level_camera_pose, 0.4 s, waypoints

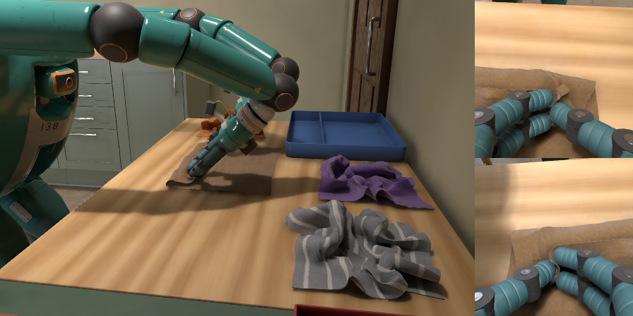R -88 292 777, -71 70 11, 16 1 99, 0, tips 0 -7 143, 12 8 145, -12 9 145. L -53 284 982, -69 72 11, 17 1 98, 0, tips 0 6 142, 12 -9 145, -12 -9 146. Base. Camera 318, 0 32 95, 100 1 0
R478573444429570511516501599000t500500500i500500500m500500500 L487571496431572511517501598000t500500500i500500500m500500500 B500500500

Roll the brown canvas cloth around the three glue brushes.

R478573444429570511516501599015t500491503i500507502m500507501 L487571496431572511517501598016t500511504i500493501m500493501
